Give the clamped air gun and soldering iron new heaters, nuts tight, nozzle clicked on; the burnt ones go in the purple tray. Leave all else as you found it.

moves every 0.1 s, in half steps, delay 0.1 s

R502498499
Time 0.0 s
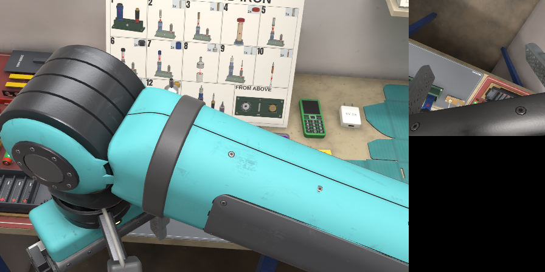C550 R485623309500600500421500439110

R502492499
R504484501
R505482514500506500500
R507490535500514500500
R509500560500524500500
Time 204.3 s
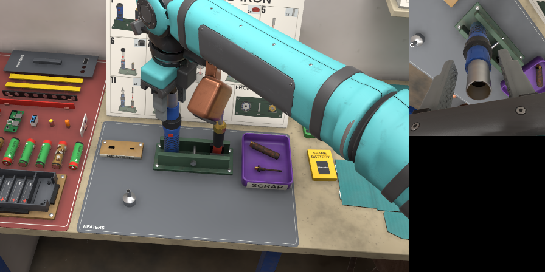C550 R496663406500600500554500584050

R491378485500494500500
R487386478500494500500
R481414470500494500500
R475450462500494500500
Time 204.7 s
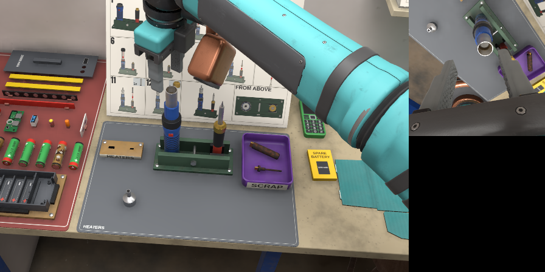C550 R494642403500600500551500586050

R469498454500494500500
R466540448500494500500
R463576443500492500494
R465598445499492502500
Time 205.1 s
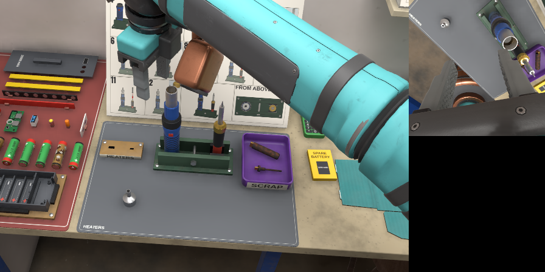C550 R488643395500600500548500588050

R466610450499492502500
R471616453499492502500
R472616456500492500500
R476616458500492500500
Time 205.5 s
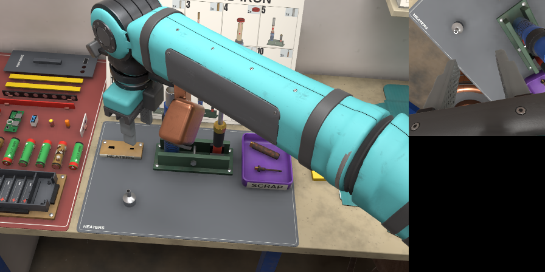C550 R482664386500600500543500590044

R477614463500492500500
R478612465
R484594473500494500500
R489568480
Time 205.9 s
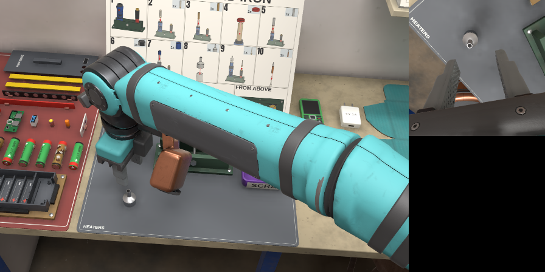C550 R477685380500600500539500592044

R494538490
hold
R502502499
hold
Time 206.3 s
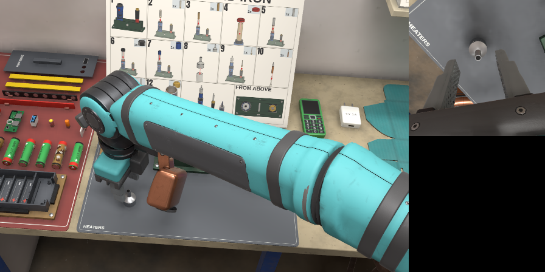C550 R476692378500600500538500593044

hold
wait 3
R502500501
R504500501
hold
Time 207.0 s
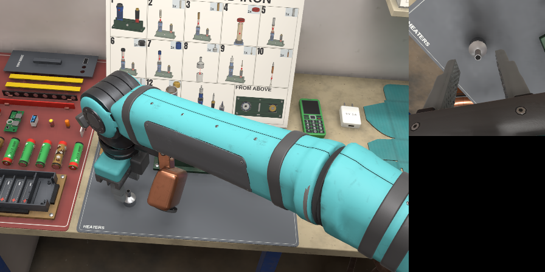C550 R476692378500600500538500593044

hold
hold
R502508501
R502522501498500501500
R502542501
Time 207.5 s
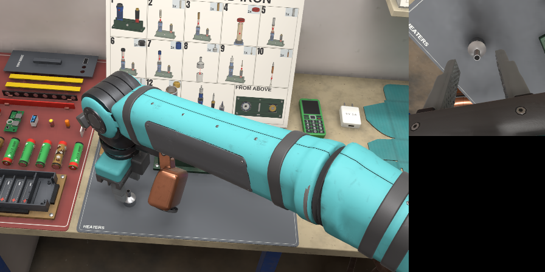C550 R476693378500600500538500593044

R502554499
R502552499
R502538499
R502520499
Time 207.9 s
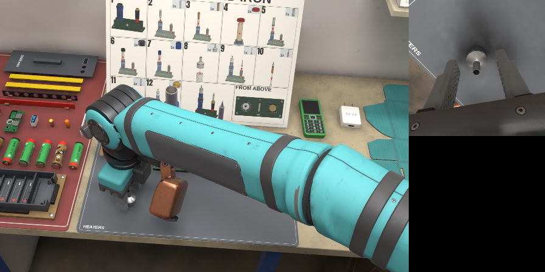C550 R476702378499600499538501593044

hold
hold
R500496500500500500472
hold
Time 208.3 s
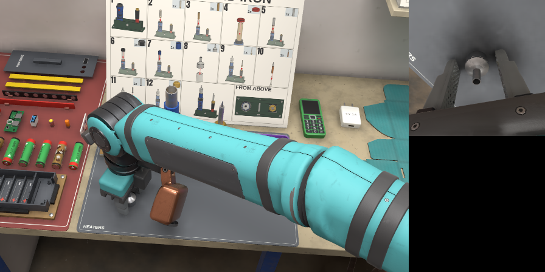C550 R476705378499600499538501593044

hold
R502498499
R502496499
R502484499
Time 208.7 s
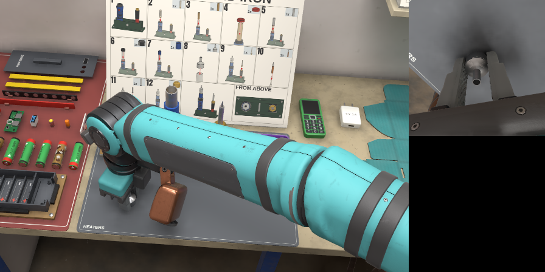C550 R476705378500600499538501593025

R502464501
R504432501
R505404503
R509382506
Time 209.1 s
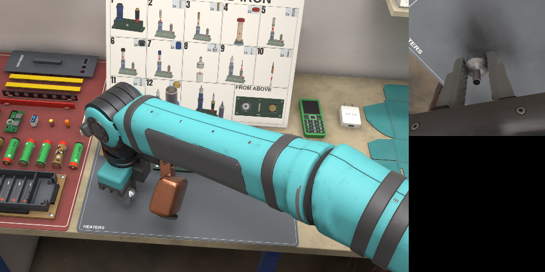C550 R476697378500600499538501593025

R511372513
R515368521
R520372528
R528376536
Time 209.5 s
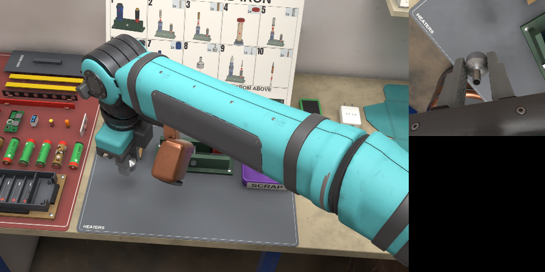C550 R478674381500600499538501593025

R537384549
R547394564
R554410576
R562436585
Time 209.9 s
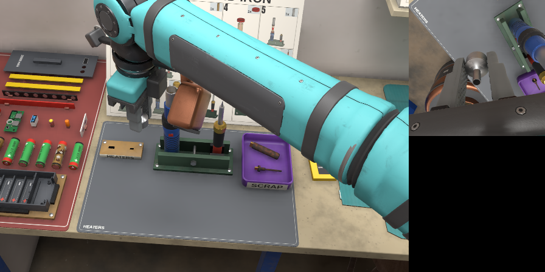C550 R485654390499600499538501593025

R564462587
R552490570
R535504547
R517508521502500499500
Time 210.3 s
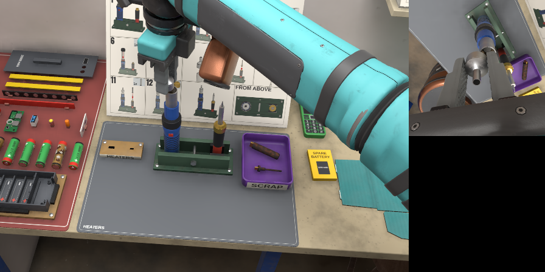C550 R495648404499600499538502593025

hold
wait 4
R501498498
hold
hold
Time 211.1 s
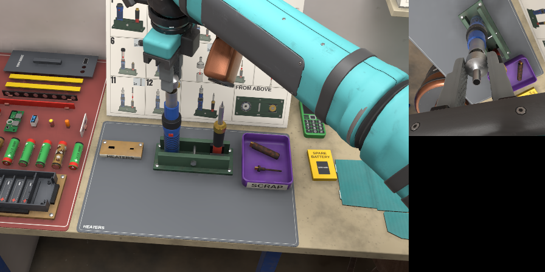C550 R496649406500600500538500593025

R501506498
R501514498
R502518499
R502518499
R502516499
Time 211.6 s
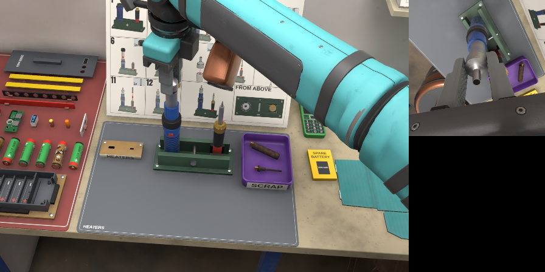C550 R496651406500600500538500593025

R501516498
R501516498
R501520498
R501520498
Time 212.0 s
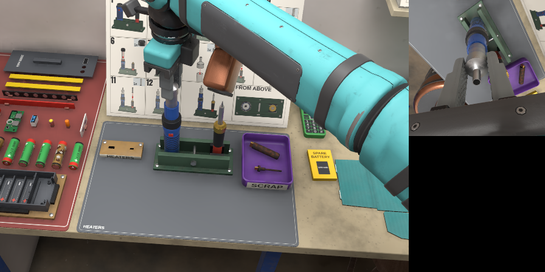C550 R496654406500600500538500593025

R501522498
hold
hold
R501506498
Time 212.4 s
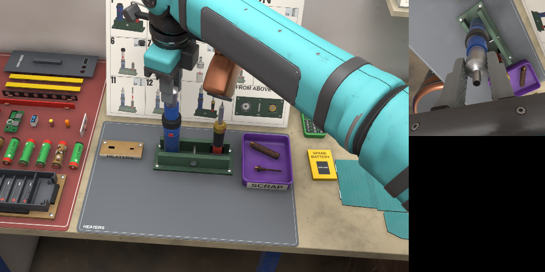C550 R496656406500600500538500593025

R501502498
R501500498
R502496499
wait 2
R501496498
hold
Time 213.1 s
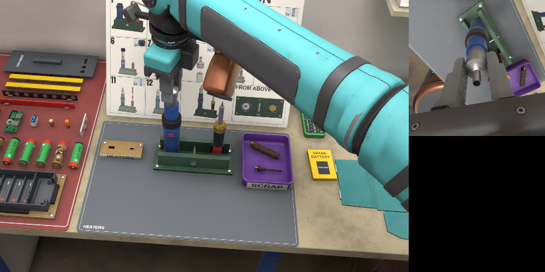C550 R496656406500600500538500593024

hold
R501494498
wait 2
R501494498500500500520
hold
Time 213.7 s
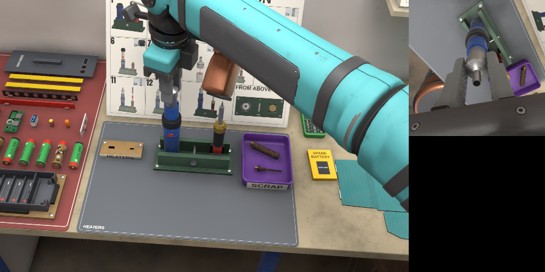C550 R496656406500600500538500593024

hold
hold
R502494499
R502482499
R502460499
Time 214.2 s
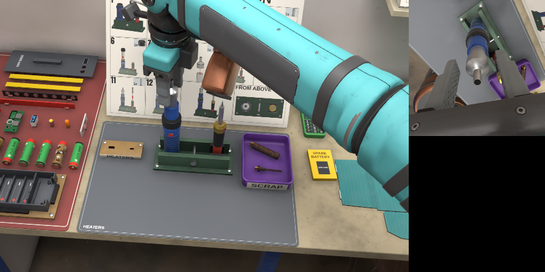C550 R496655406500600500538500593044

R502436499
R502414499500500500540
R501396498500500500540
R500392500500500500540
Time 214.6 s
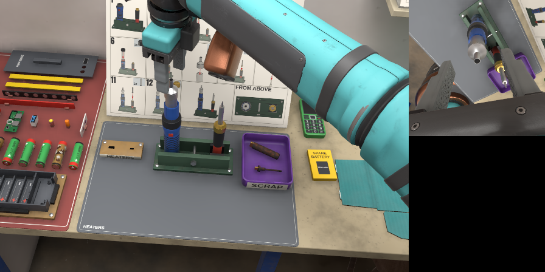C550 R496643406500600500538500593068

R500396500500500500532
R502414499
R503438497
R502464499
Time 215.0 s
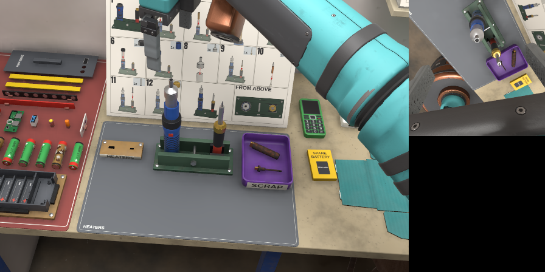C550 R496626406500600500538500593110

R501484498
hold
hold
hold
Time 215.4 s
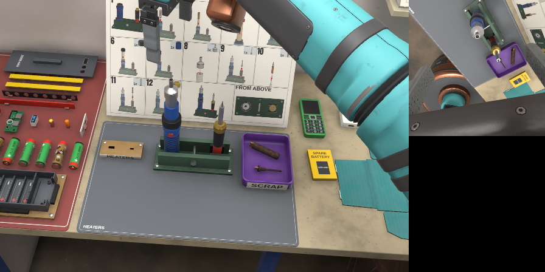C550 R496623406500600499538500593110

hold
hold
hold
R502498499
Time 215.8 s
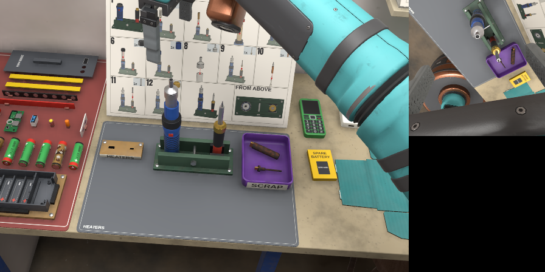C550 R496623406500600500538500593110

hold
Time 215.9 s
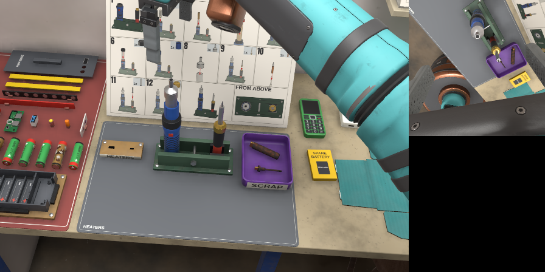C550 R496623406500600500538500593110

hold
R502498499
done
